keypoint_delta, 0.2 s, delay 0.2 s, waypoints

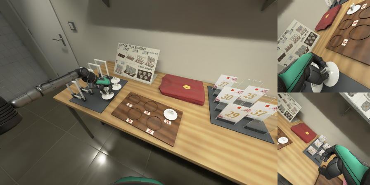R 487 112 104, 0 100 1, 29 -1 96, 22, tips 15 28 124, 24 65 125, 6 65 125, -10 40 66, -21 39 59. L -226 481 520, -6 100 7, -83 -1 -56, 9, tips 15 -34 124, 24 -58 125, 6 -57 125, -10 -40 58, -22 -41 53. Base. Head 4 41. Camera 567, 0 68 73, 100 0 0

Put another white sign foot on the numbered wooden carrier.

R500500501500500495502500504t500500500i500500500m500500500r500500500l501500499 L555494489507500501490500495t502482494i499507498m499508497r500499498l500499499 B500500500
